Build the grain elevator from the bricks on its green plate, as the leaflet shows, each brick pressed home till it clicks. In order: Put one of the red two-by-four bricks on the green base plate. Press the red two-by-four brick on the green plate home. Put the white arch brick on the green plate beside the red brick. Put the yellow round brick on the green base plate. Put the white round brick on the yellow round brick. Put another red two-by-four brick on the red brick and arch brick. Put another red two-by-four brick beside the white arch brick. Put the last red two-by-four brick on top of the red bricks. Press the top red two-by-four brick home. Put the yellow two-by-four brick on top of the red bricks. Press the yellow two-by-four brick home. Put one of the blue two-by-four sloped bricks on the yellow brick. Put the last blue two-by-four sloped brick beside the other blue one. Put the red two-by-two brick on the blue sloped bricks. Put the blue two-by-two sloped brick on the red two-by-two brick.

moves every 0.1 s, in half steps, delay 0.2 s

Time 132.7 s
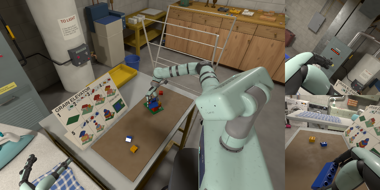C542 R515697439525584452411499453040t513505605i512579607m505537553e588637451 L440602294506513599600498494080t513510603i518411604m503411605e503630199

R522512522e494534498
R508510510499496497500e495520497
R503504502e497512498
hold
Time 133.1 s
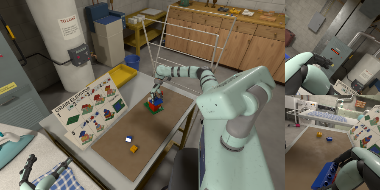C542 R522700447529584454416500446040t513505605i512579607m505537553e591646450 L440602294506513599600497494080t513510603i518411604m503411605e504629199

hold
R501496498
hold
hold
hold
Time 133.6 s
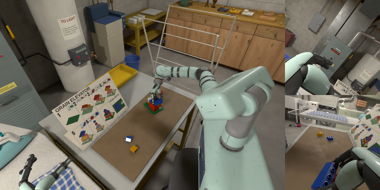C542 R522700447530584454416500445040t513505605i512579607m505537553e590647449 L440602294506513599600497494080t513510603i518411604m503411605e503629199

hold
R501496496
hold
R502496497
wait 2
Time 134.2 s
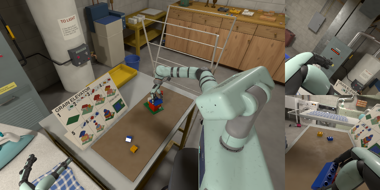C542 R522700447530584454416500445040t513505605i512579607m505537553e590647449 L440602294506513599600497494080t513510603i518411604m503411605e503630199

R497498508
R492500516500496500500
R490502515e478524497
R493502510500498500500e486524496
R498500506e491520496
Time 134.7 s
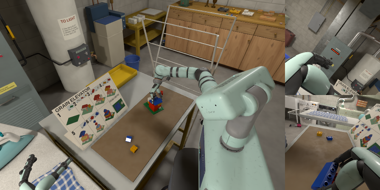C542 R521700449531584455417500444040t513505605i512579607m505537553e587649450 L440602294506513599600498494080t513510603i518411604m503411605e503629199

R502500501e495518497
R501504498e494516498
R501508498e495516497
R500504500
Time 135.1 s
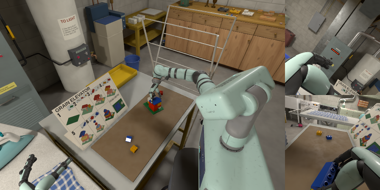C542 R520701451531584455417500444040t513506605i512579607m505537553e586653449 L440602294506513599600497494080t513510603i518411604m503411605e504629199

R501504498
hold
hold
R503502499
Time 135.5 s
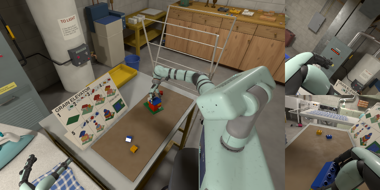C542 R520703451531584455417500444040t514506605i513579607m505537553e585655448 L440602294506513599600498494080t513510603i518411604m503411605e504629199

hold
Rt499517498i500487501
R503504499t500530495i501473500m500500501
R503508499t501540490i502462496
R504516501t501541489i502462496
R504524501m500500499
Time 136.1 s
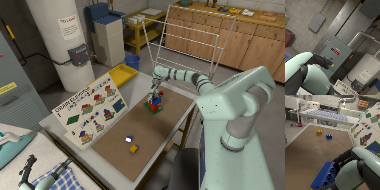C542 R520703451531584455417500444040t514506605i513578607m505537553e585656448 L440602294506513599600497494080t513510603i518411604m503411605e504629199

R504528501t502540490i502464495
R506532499
R504532501
R504532501
